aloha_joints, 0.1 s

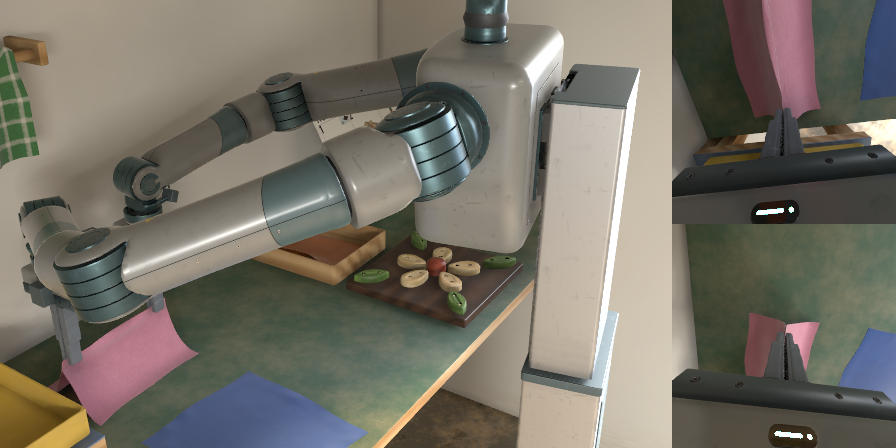R joints 78 -2 -97 65 81 -78 -11, 646 102 97, 0 0 -100, -98 18 0, 2. L joints 70 40 -83 80 -104 82 -60, 682 301 97, 1 0 -100, -98 18 -1, 2. Torso joints 812. Base. Camera -219 1186 890, 37 -83 -43, -92 -40 -2
[1.226, 0.697, -1.442, 1.400, -1.822, 1.425, -1.048, 0.02, 1.355, -0.033, -1.702, 1.126, 1.418, -1.363, -0.200, 0.02, 0.812, 0.000, 0.000, 0.000]

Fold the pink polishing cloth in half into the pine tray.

[1.300, 0.731, -1.420, 1.487, -1.774, 1.514, -1.033, 0.00, 1.434, 0.000, -1.663, 1.241, 1.462, -1.437, -0.108, 0.00, 0.812, 0.000, 0.000, 0.000]
